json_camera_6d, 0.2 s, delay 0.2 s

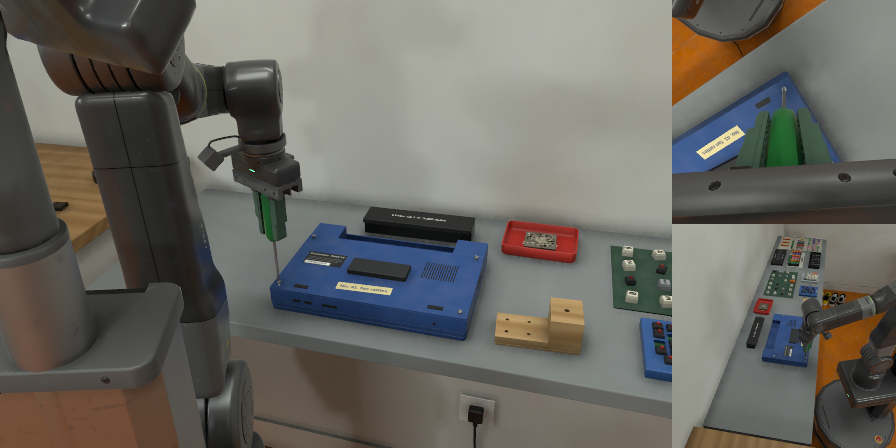R -99 7 994, 5 88 47, -69 -30 66, 24. Base. Camera 1438, -5 -88 -47
{"arm": {"position": [-0.099, 0.007, 0.994], "rotation": [-0.722, 0.359, -0.592, -0.690, -0.305, 0.656], "gripper": 0.024}, "base": [0.000, 0.000, 0.000]}

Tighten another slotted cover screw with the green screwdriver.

{"arm": {"position": [-0.100, 0.007, 0.994], "rotation": [-0.998, 0.067, -0.014, -0.044, -0.471, 0.881], "gripper": 0.000}, "base": [0.000, 0.000, 0.000]}
